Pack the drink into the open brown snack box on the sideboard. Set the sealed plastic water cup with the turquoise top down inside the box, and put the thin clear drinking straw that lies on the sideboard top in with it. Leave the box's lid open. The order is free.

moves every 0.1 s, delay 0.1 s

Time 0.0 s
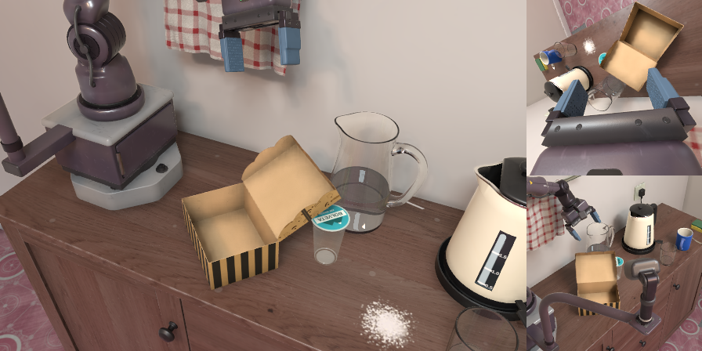C539 R499577410508588452419534548094e427505449

hold
R502502498501503500500
R505506495501507500500
R508510492502511501500
R510514490503515501500
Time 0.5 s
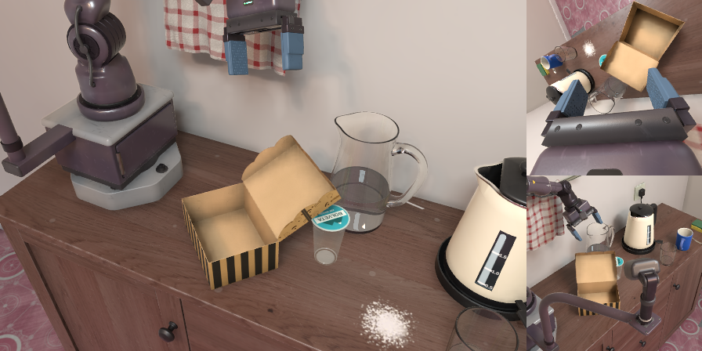C539 R501579408505588453423533554094e430506448

R512516489504518500500
R512516489504518500500
R512516488504518501500
R513516488504518501500
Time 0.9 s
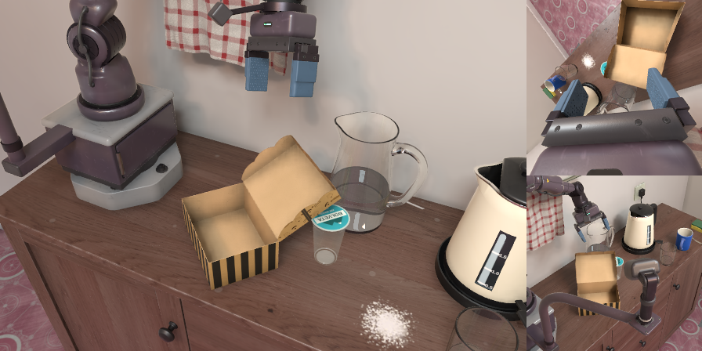C539 R506585404492591459439528574094e443508445

R513517489504518500500
R513517489504519500500
R513516489504519500500
R513516489504518501500
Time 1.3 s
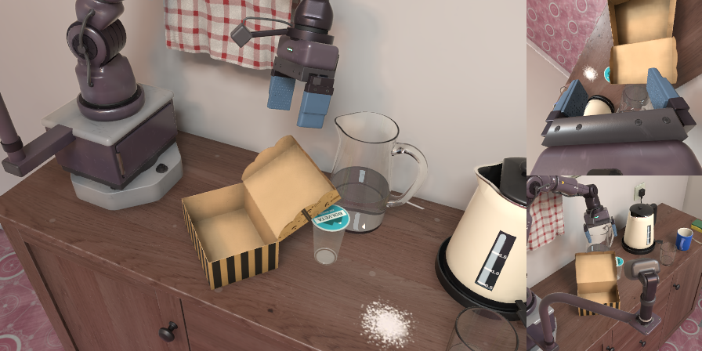C539 R512593399480593469463522590094e457514441

R513516489504518501500
R513516489504518500500
R513516489504518500500
R514516489504518501500
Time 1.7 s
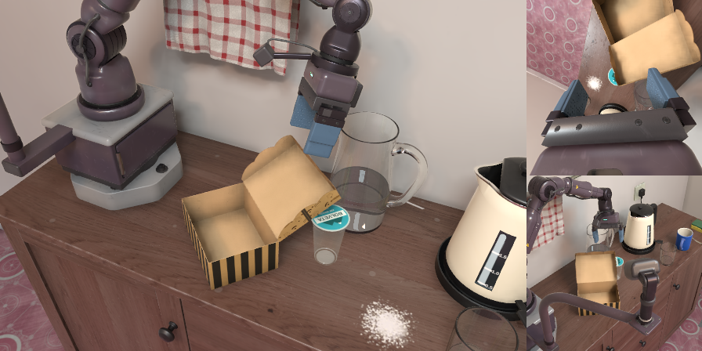C539 R518601393471594483493515599094e471524434

R514516489503518501500
R514516489503518500500
R514516489504518500500
R514516489504518500500
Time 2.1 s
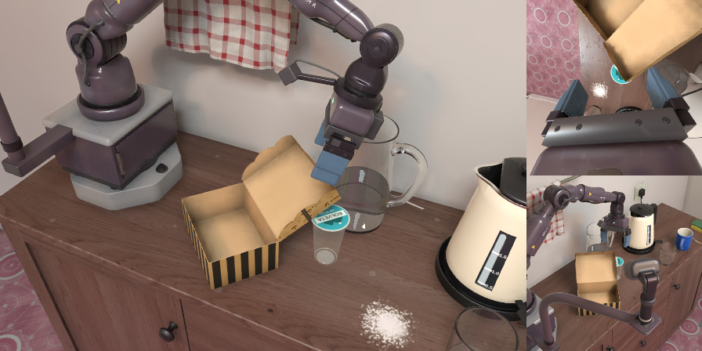C539 R525608389467594498521510597094e480536426

R514516489504518500500
R514516490504519501500
R512518492504519501500
R509519494504518500500
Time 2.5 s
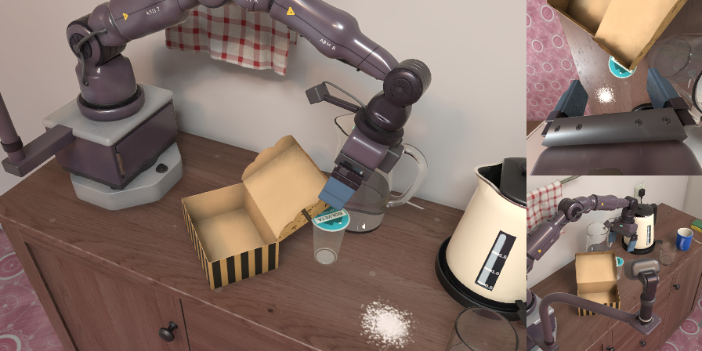C539 R530615384467593513548505588094e486551418

R506520497504517500500
R502521500503517500500
R500518502503514500500
R500512502502510500500
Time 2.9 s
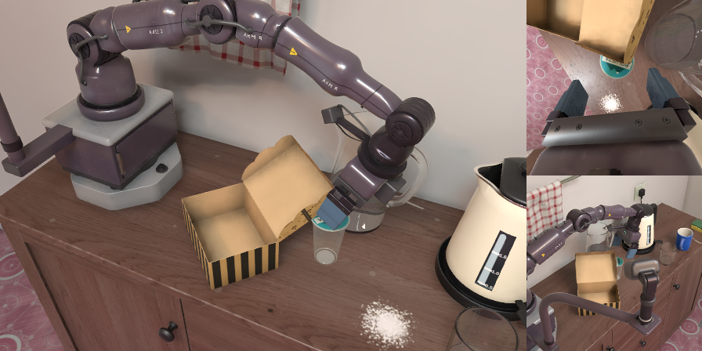C539 R532624384471592526568501573094e486559413

R500507501501505500500
hold
hold
R500502501500500500496
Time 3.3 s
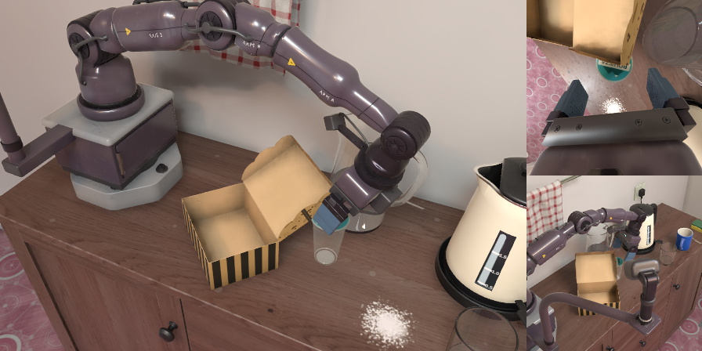C539 R532626384473592528571500570094e486560413

R497510504
R495519508500500500496
R495521508500500500496
R495519507500500500496
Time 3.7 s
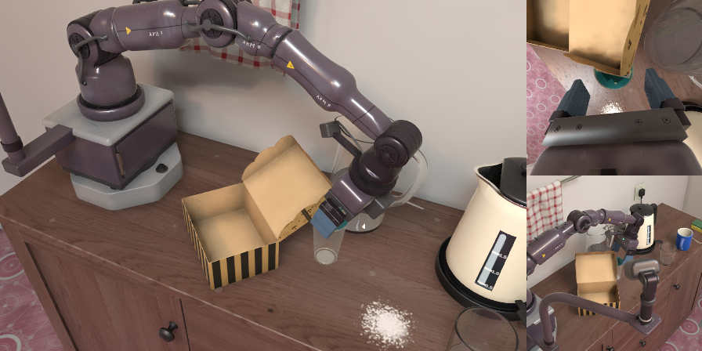C539 R530631387473592528571500570086e486559414

R495517506500500500496
R496514505500500500496
R498508503500500500496
hold
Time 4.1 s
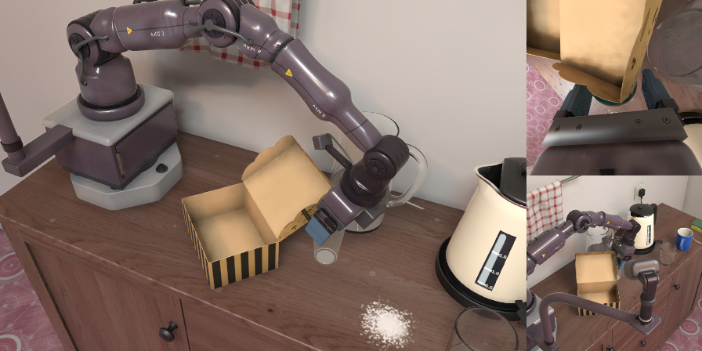C539 R528638389473592528571500570078e487559414

hold
R499500500500500500496
hold
R500500499500500500496
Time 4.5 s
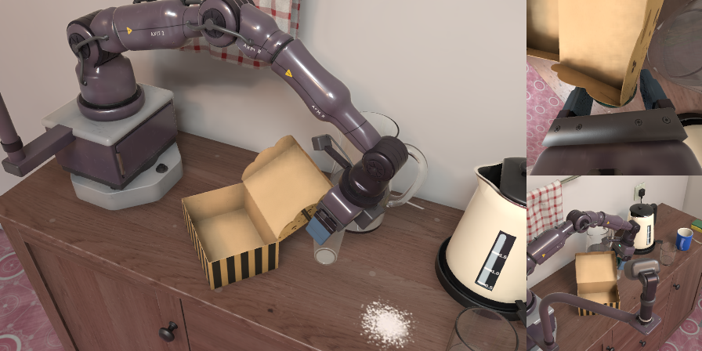C539 R528638389473592528571500570074e487559414

hold
R500500500500500500496
hold
R500500500500500500496
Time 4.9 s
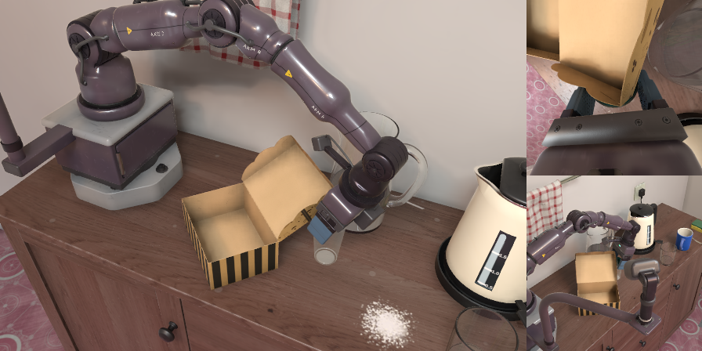C539 R528638389473592528571500570066e487559414

hold
R500500500500500500496
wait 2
R502498499
R503497498
R505497493
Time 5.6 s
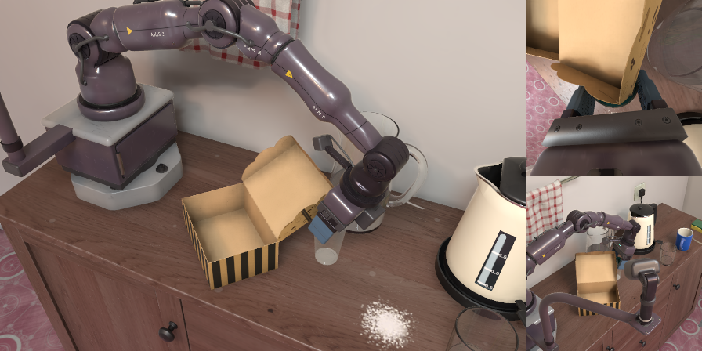C539 R529638389473592528571500570065e487560414

R506496487
R506494482
R504492480
R495488481
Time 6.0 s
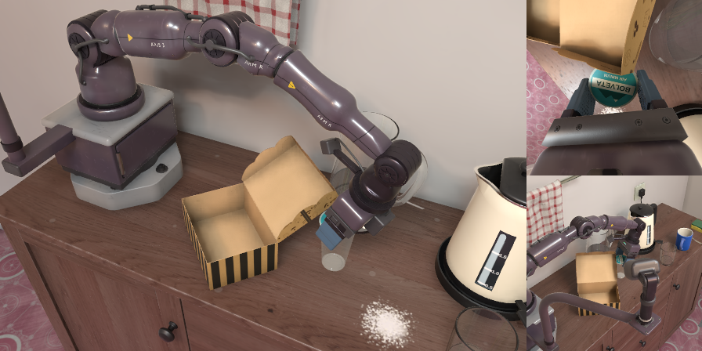C539 R531635381473592528572500570065e487568410

R485483483
R476476484
R469472485
R465469486
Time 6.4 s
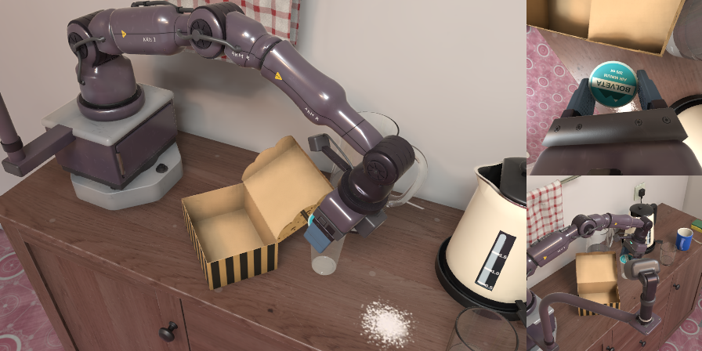C539 R524628375473592528571500570065e484561408

R464469487
R462472493
R460477503
R460485517500499501500
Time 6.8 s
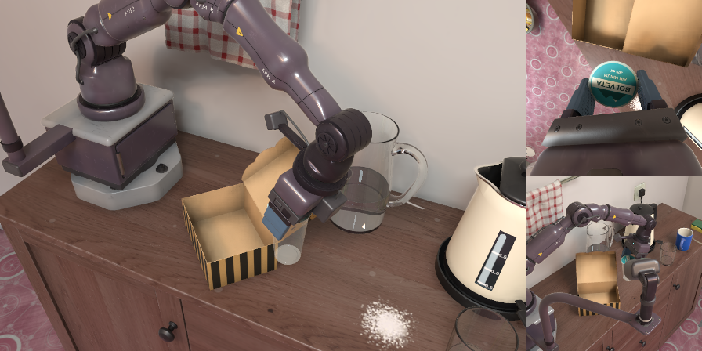C539 R507615371473592528571500570065e475544409

R462493529500498501500
R466500537
R468503540501498501500
R470505541
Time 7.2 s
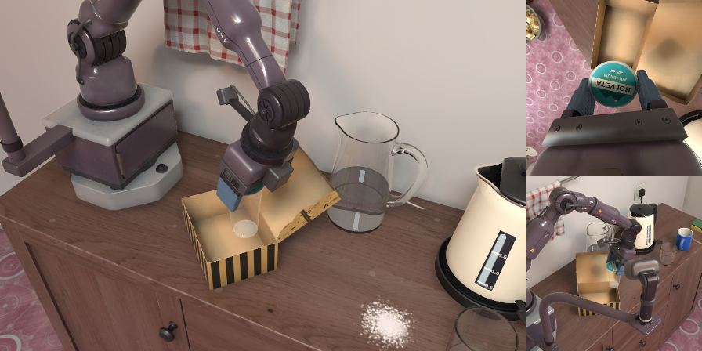C539 R489613386472592527570500572065e464524420

R472505539500498500500
R475504535
R479504529
R485503521
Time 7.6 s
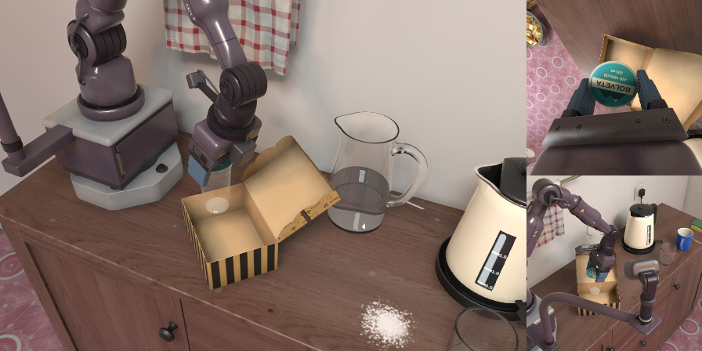C539 R478615399472592526568500573065e458518426

R491501514501499501500
R496500507
R499500502500500500500
hold
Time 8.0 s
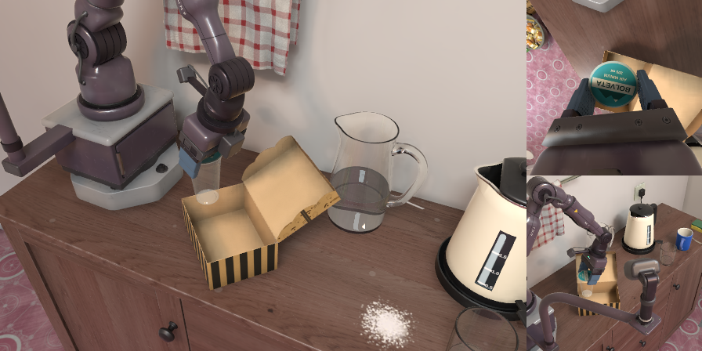C539 R475616405471592527568500574065e455515429

hold
R500509499
R499519498
R499526499
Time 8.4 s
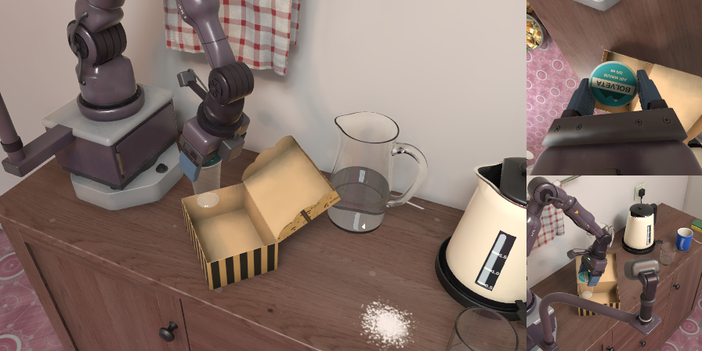C539 R474620404471592527568500573065e457517427

R500529499
R500528500
R500525500
R500519500
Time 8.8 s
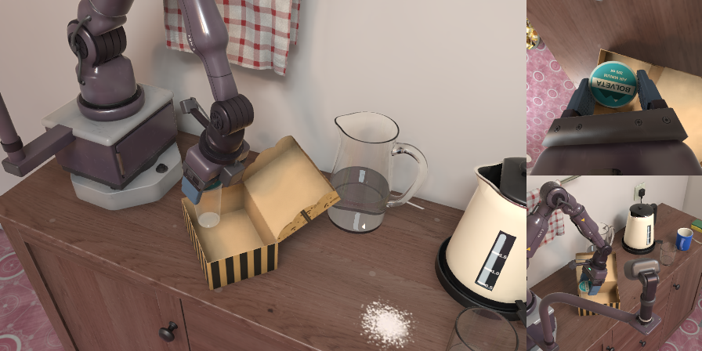C539 R474633404471592527568500573065e464524422

R500513499
R500509499
R500507500
R500503500500499500500
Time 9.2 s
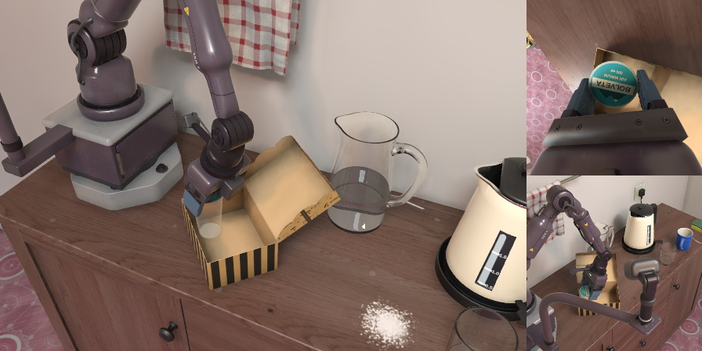C539 R474637404471592527568500573065e466526420

R500500500
hold
hold
R500500501500501500516
hold
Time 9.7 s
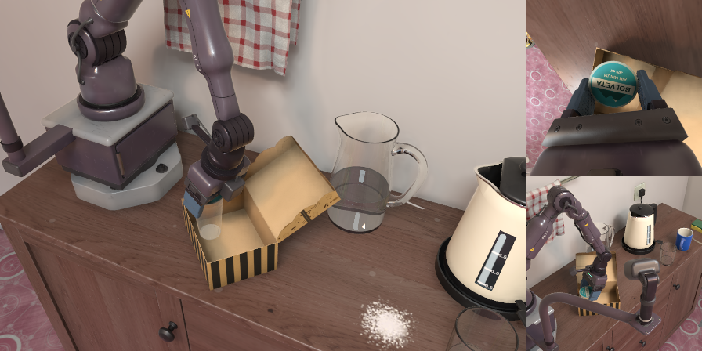C539 R474638404471592526567500574065e467527419

hold
hold
hold
hold
R502489498
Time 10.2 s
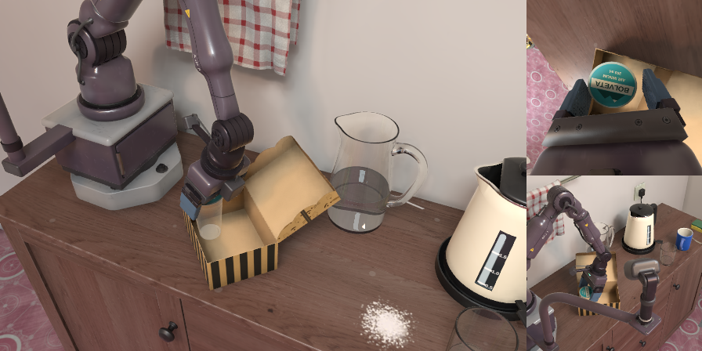C539 R474638404471592527568500573081e467527419

R505477497500499499497
R513468496498498497500
R521464495497496494493
R530466495495493491500
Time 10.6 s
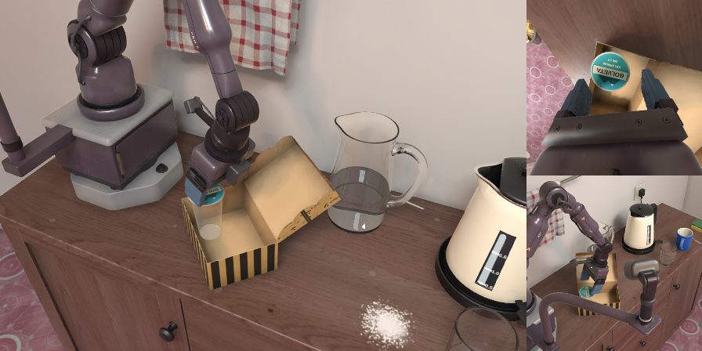C539 R480625402475594523565499576072e461520425

R537471496494490488493
R540473497493490487500
R541475498493490487493
R541477498493490487500
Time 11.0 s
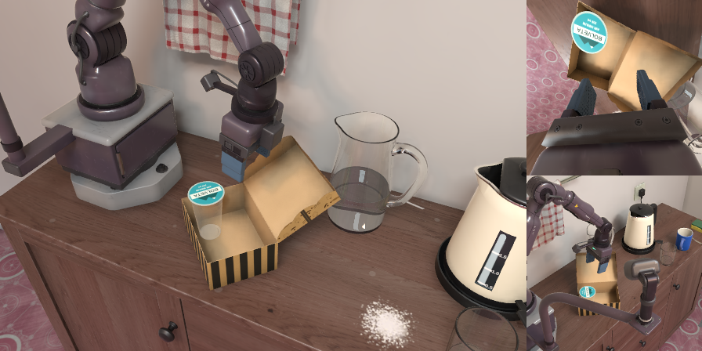C539 R495614401489599512555496584058e457516430

R542479499493490487494
R543483501493490487500
R545486502494490487494
R546489503494490487500
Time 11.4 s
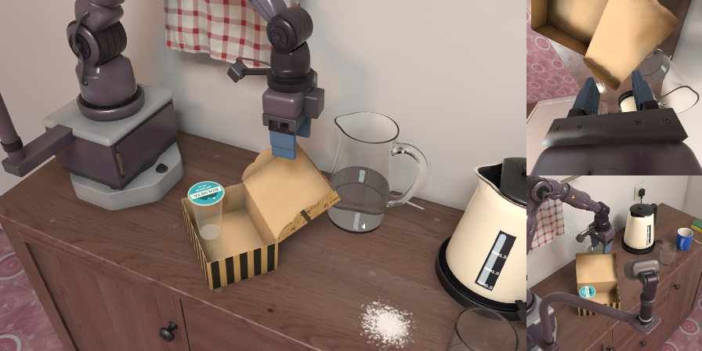C539 R516605402510600501538495592046e457515433

R547491505493490487495
R545493505493491487500
R541495505494491488500
R530497504496494491500
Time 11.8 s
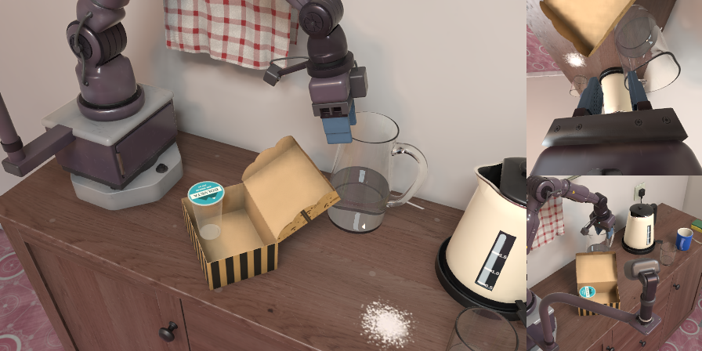C539 R534602404526596495525498597041e461517433

R520498503497496494500
R510499501
R503500500
hold
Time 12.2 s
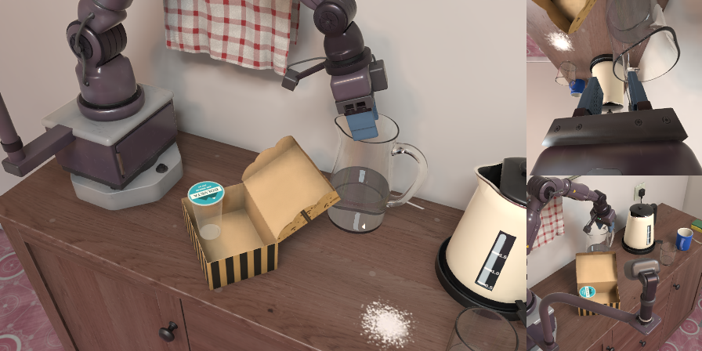C539 R541601405534594493520500598041e464519433

hold
R502510500500500500495
R504519501500500500492
R504520501
R503517500500500500495
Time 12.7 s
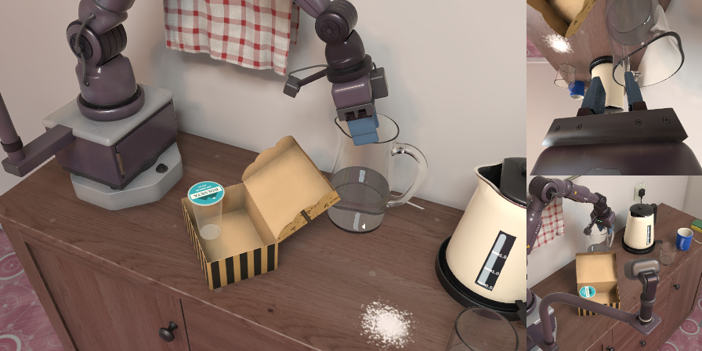C539 R542606405534594493520500598033e467521432

R503514500
R502512500500500500496
R503510500
R502510499500500500497
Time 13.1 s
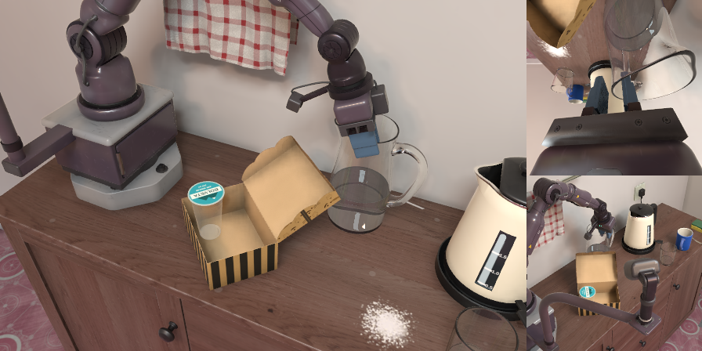C539 R544612405534594493520500598024e470524431

R502510499
R502509499
R501506500
hold
